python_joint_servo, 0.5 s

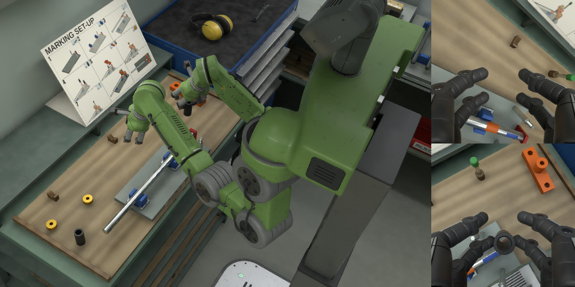R joints -11 -22 61 87 115 129 -104, 517 -190 199, 41 -24 -88, -48 -88 1, 36, tips 18 -26 147, 18 26 146, -18 20 148, -18 -18 146. L joints -19 -11 76 46 148 105 -71, 588 16 182, 38 -15 -91, 47 -82 33, 38, tips 19 27 146, 18 -27 147, -18 -27 146, -18 27 146. Torso joints 813. Base. Camera -72 826 1315, 27 -60 -75, -86 -50 10
right.servo_j([-0.200, -0.389, 1.059, 1.518, 2.008, 2.249, -1.813])
right.gripper.move(0.036)
right.move_thumb(0.018, -0.026, 0.147)
right.move_index(0.018, 0.026, 0.146)
right.move_middle(-0.018, 0.020, 0.148)
right.move_ring(-0.018, -0.018, 0.146)
left.servo_j([-0.334, -0.186, 1.326, 0.800, 2.585, 1.834, -1.245])
left.gripper.move(0.038)
left.move_thumb(0.019, 0.027, 0.146)
left.move_index(0.018, -0.027, 0.147)
left.move_middle(-0.018, -0.027, 0.146)
left.move_ring(-0.018, 0.027, 0.146)
torso.move(0.813)
base.move(0.000, 0.000, 0.000)

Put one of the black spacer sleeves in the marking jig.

right.servo_j([-0.255, -0.298, 0.992, 1.467, 2.199, 2.120, -1.919])
right.gripper.move(0.037)
right.move_index(0.018, 0.026, 0.147)
right.move_middle(-0.018, 0.008, 0.143)
right.move_ring(-0.018, -0.005, 0.142)
left.servo_j([-0.335, -0.190, 1.328, 0.803, 2.585, 1.835, -1.245])
left.move_middle(-0.018, -0.027, 0.147)
